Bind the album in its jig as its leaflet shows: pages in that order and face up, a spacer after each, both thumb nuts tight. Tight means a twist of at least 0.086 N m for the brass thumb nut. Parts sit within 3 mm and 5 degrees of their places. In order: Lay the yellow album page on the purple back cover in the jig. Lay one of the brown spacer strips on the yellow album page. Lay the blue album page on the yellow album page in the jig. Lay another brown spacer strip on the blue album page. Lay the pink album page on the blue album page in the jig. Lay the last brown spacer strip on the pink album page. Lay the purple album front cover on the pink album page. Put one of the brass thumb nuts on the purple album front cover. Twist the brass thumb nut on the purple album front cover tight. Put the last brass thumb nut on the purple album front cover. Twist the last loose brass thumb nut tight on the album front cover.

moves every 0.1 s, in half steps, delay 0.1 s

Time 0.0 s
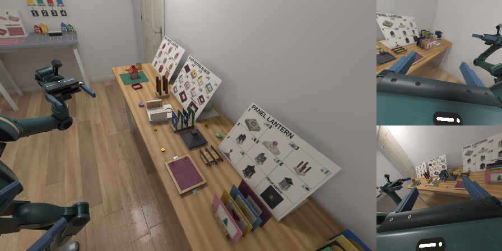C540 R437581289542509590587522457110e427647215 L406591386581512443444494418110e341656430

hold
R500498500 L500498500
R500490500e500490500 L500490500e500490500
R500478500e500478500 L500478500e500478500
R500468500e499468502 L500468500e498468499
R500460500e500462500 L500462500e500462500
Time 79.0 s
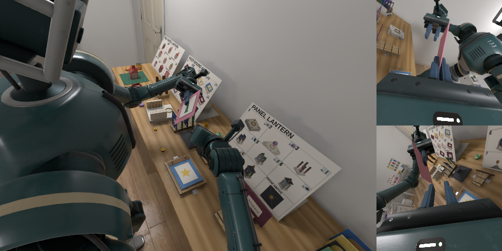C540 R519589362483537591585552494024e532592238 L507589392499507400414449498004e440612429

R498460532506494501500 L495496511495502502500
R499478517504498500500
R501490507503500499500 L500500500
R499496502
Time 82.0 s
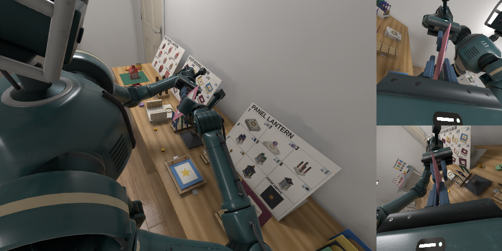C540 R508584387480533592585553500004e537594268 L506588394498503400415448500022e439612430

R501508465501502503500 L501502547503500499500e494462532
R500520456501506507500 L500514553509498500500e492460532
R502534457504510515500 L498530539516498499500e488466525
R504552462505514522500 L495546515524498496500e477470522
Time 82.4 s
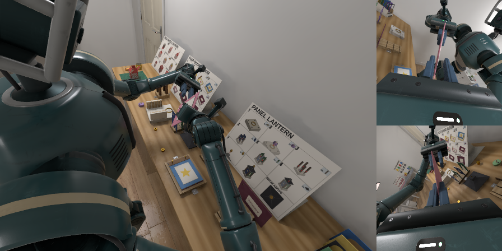C540 R509587379481531593583556498004e536596261 L506590404499507400414448497022e438605435

R505564469505518527500 L493558492529496494500e470480517
R505570474506520529500 L491566481534496493500
R507570475506520529500e431568453 L493566477534496493500
R509572476506522529500e426564455 L494566475534496493500
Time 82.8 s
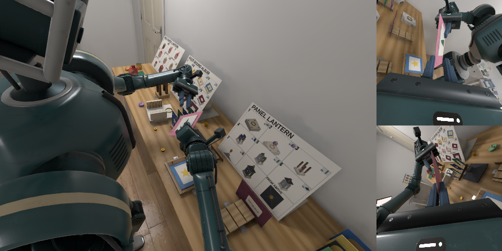C540 R510601372488524596569572491004e526609249 L505603402502529404412455484022e432601438

R507574475506522529500e423554456 L493568477534494493500
R507572475506522529500e424544459 L492568479534496493500
R507574475506522529500e424538463 L494566480534496493500
R510576474508520530500e425534468 L495566478534496493500
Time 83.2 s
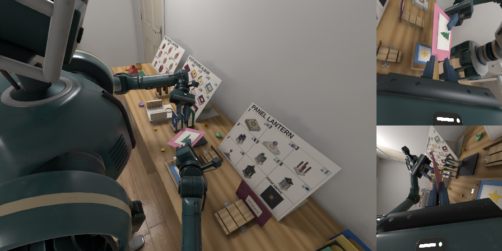C540 R512617366500517598549586485004e510620239 L503618397507552415411465471022e426601439

R510574474506520529500e429528472 L494564480534496493500
R507574475506522529500 L493564481534494493500
R507572475506520529500 L491564481534494493500
R507574475506520529500 L493564481534496493500
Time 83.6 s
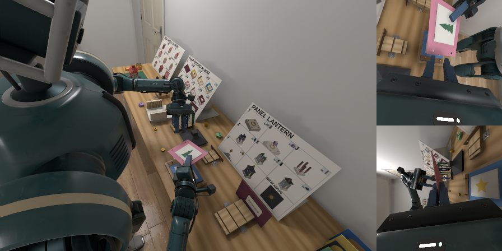C540 R514634361512513598526595484004e494626233 L502632393514571431411478460022e421601439

R507574479504518524500 L493564481536496494500
R503572484503512517500 L493566481536496494500
R502558490502506510500 L494554484529496494500
R502538496502504505500 L496538489520498496500
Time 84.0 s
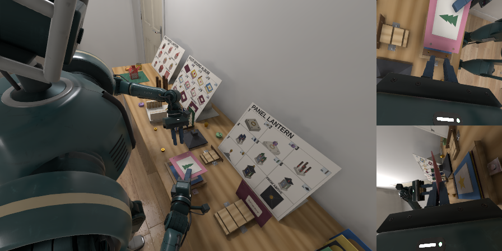C540 R516649356521512597509599486004e486628231 L501646388519586452412494454022e418602438

R500522500 L496524494514498498500
R497512501 L499512497
R500504500 L501504498503500499500
hold
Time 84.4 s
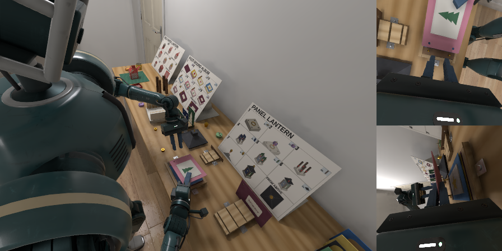C540 R516654356522512597507599487004e487628231 L500650387521589460412500452022e418604437

L500500500
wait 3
R495504511
R491506520
R488508521
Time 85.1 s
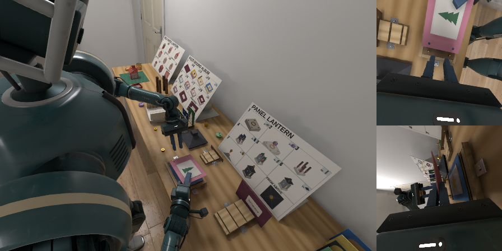C540 R516654357522512597507599486004e487629232 L500650387522589460412500452022e418604437

R491506516
R496506509
R498504504
R499504502
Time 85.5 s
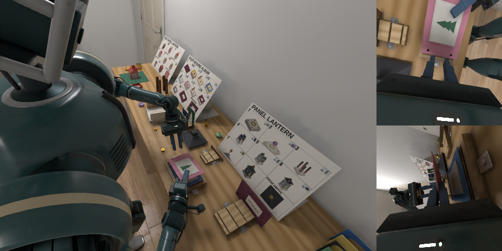C540 R514656360522512597507599486004e485631236 L500650387522589460412500452022e418604437

R500506500
R500506500
R500508500
R500510500
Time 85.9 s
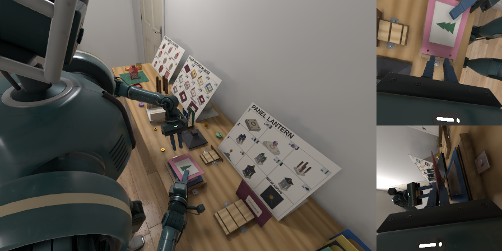C540 R514657360522512597507599486004e485631236 L500650387522589460412500452022e418604437

R500510500
R500506500
hold
hold
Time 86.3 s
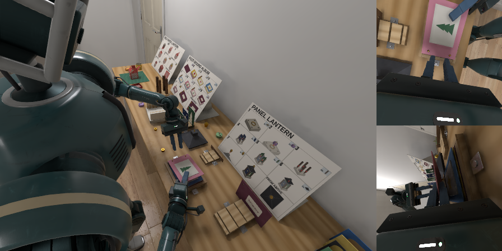C540 R514659360522512597507599486004e486631236 L500650387522589460412500452022e418604437

R499498502491500496500 L511482501
R498496504484500491532 L523462502
R499498502 L540444505
R500500500496500498500 L556440508502500501500
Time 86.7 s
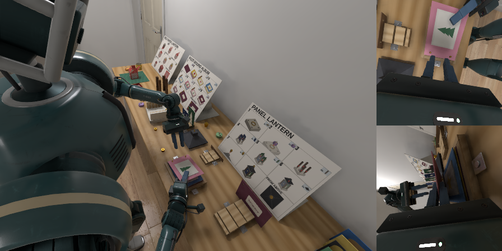C540 R513658361522517596511597480013e482632237 L504645387522589460412500453022e424604437

L571452508
L584470508
L592486509502500501500
R502500496 L596498511
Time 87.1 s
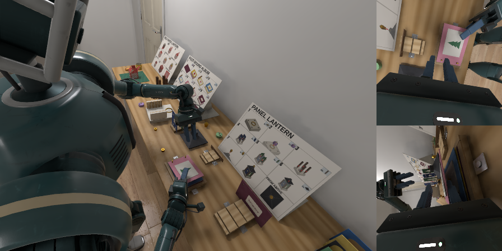C540 R513658361522518596511597479036e482632237 L518636389521589461412500453022e437605435

R508500486 L598502512502500501500
R515496472 L596506511
R524488458 L585522511503500499500
R527478451 L570544510503500499500
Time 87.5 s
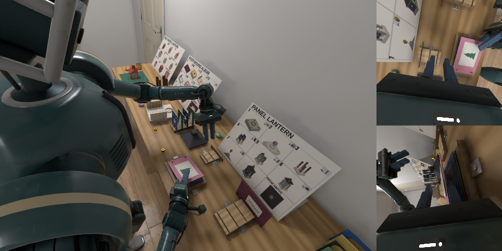C540 R515658358522518596511597479036e484631234 L539636391520590461412499453022e456605429

R523456460 L554568507
R516434474 L541584506
R509416489e477496483 L526574505
R503408499498502499500e465508499 L515552505503500499500
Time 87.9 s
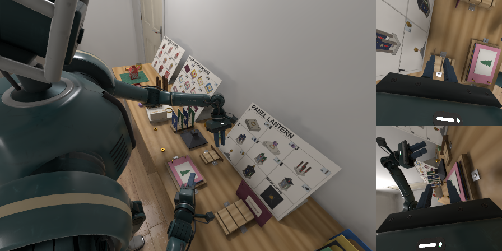C540 R520648349522518596511597479036e487625225 L552649393520590462412499453022e466605421

R499420502e472512507 L508532502
R501446503e482512510 L504514502
R501472503e492508507 L500506500
Re498502504 L500502500
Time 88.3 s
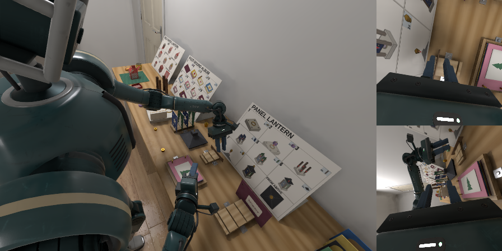C540 R520632349522519596511597478036e481627226 L554656393520591463412500453022e468607418

hold
R500500500
L501506498
L507536485
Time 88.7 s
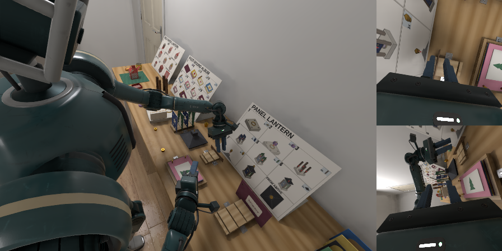C540 R520631350522519596511597478036e481627226 L554657393520591463412500453022e468607418

L514564474500498500500
R502500501499500502500 L513562475
L509538484
L503518493
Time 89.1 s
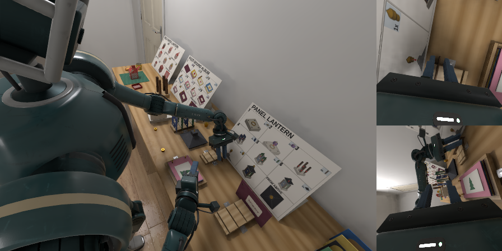C540 R520631350522519596510597478036e481627226 L557668389520591463412500452022e471609413

hold
hold
L500500500500500500478
hold
hold
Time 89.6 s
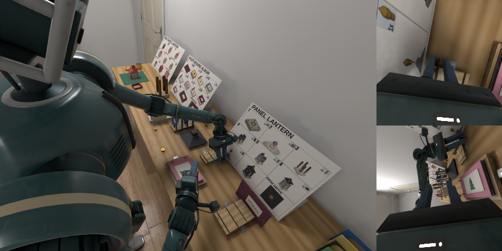C540 R520631350522519596510597478036e481627226 L557669388520591463412500452017e471610412

hold
hold
hold
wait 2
Re509494495
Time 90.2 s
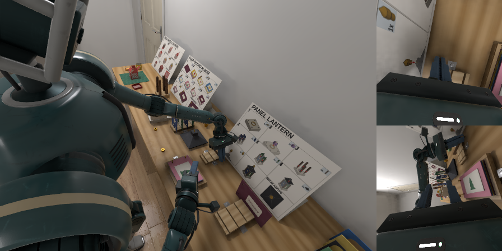C540 R520631350522519596510597478036e481627226 L557669388520591463412500452003e471610412

Re527486490
Re537480486
Re538480489
Re535482490
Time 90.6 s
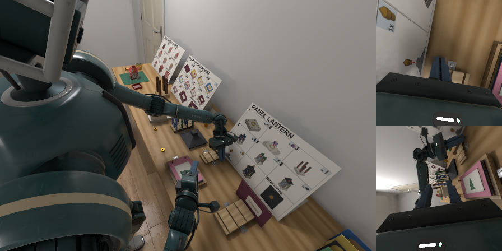C540 R520631350522519596510597478036e486625225 L557669388520591463412500452003e471609412

Re533482491
Re532482493
Re531482494
R499500502500502500505e522490499 L499496502
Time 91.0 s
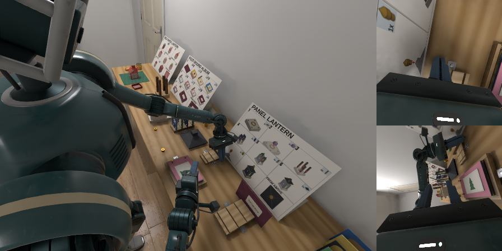C540 R520631350522519596511597478036e493621223 L557669388520591463412500452003e471609412

R498498508498504499500e507504510 L499490502
R494496517495506497500e493518521 L500484500
R490496526492510498497e485528533 L501476498
R490498531492512498500 L500468500e497498505
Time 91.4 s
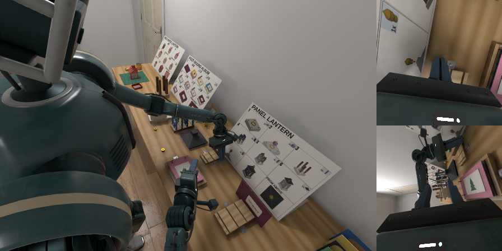C540 R519631352525521595511596476041e495621225 L557667388520591463412500452003e471609412

R490498531492512498500 L500458500
R490496531490512498500 L500442500
R490496531490512498500 L502420501500498500500
R489496533490512498500 L496414500497496503500
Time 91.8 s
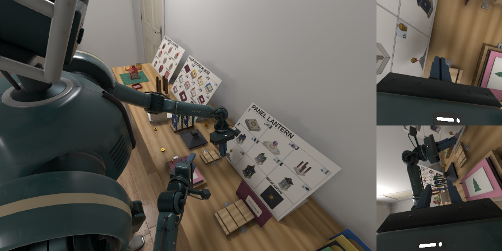C540 R517630358533527590510594468038e491628235 L557658388521591463412501452003e470608415

R488498532490512498500 L487426499491490505500
R488498530490510498500 L478448496487484505500
R488496530490510498500 L469470497481478507500
R490496531490512498500 L464482497479474508500
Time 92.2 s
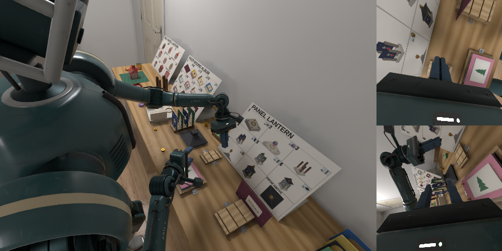C540 R514630365541533585508592461038e486634247 L554642388521589460416496446003e468605420

R488496532492512498500 L462484496478472510500
R488496532492512498500 L462484496478472510500e454524510
R488498530490512498500e496504557 L462484496479472508500
R488496530490512498500e514498555 L462484496479474508500
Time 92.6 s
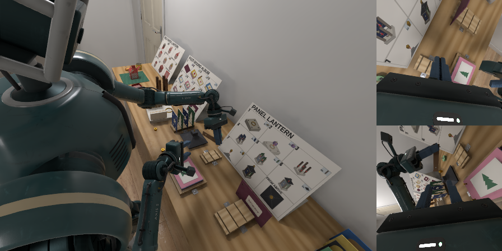C540 R512629372549538579506589454038e481637260 L546638387525583451430481432003e459609423

R490496531492512498500e519496555 L463484499479474508500
R488498530492510498500e518494557 L464484497479474508500
R488496530490510498500e520490558 L462482496478472510500
R490496526492510498500e518488552 L464482497478472510500
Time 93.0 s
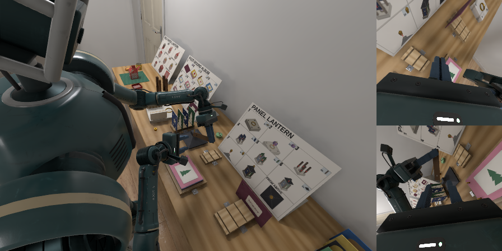C540 R509628379556542571503585447038e484637272 L538635387531576443446465423003e448613426

R493498521494508499500e515488540 L463484499479474508500
R494498513e511492525 L468486498480476506500
R497498507498502499500 L477488498485482504500
L486494498491488505500
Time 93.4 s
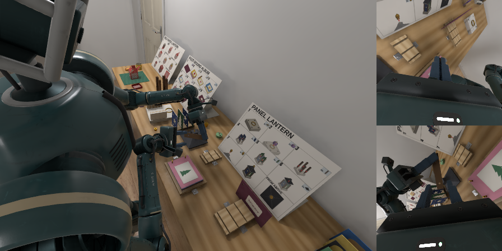C540 R507628384560545566501582443038e488635281 L530631386539569439465450421003e437615427

L494496499
L497500501497498501500
hold
hold
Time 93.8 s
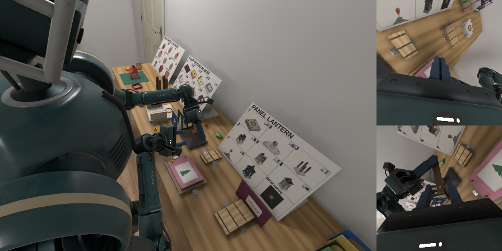C540 R507628384561545565501582443038e488634281 L528630386541567438470445422003e433615428

hold
R518512519
R533522539
R534524540 L500500500
